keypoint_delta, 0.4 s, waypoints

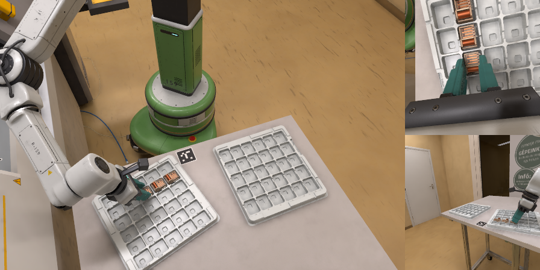R -166 821 386, 35 90 24, 57 0 -82, 25. Camera 856, 1 82 58, 100 -1 0

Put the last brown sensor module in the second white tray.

R500500500492501512509501488
